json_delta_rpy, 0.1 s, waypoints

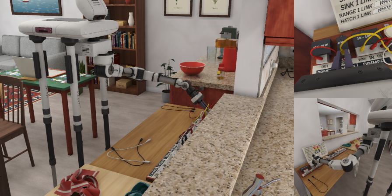R 810 409 795, 72 0 -69, -1 -100 -1, 11. Base. Camera 1321 -1523 1564, -43 84 -33, 89 45 -1

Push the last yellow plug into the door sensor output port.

{"arm": {"position": {"x": 0.5, "y": -0.2, "z": -18.0}, "rotation": {"roll": -0.2, "pitch": 0.9, "yaw": 0.0}, "grip": 0.00}, "base": {"forward": -0.4, "left": -0.1, "turn_left": 0.0}}
